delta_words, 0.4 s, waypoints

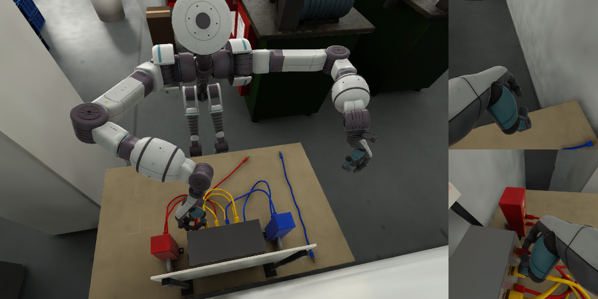R -90 927 226, 37 81 -45, -93 36 -10, 2, tips 22 42 132, 27 71 135, 9 56 79. L 596 849 458, -27 80 -54, -89 -42 -17, 16, tips 24 -33 133, 25 -84 135, 9 -54 93. Base. Camera 1069, 2 83 56, 100 -3 0

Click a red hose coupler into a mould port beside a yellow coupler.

R right 0 tipaway 0 open 6t501495499i500505500m500500500 L right 0t500501500i500500500m500500500
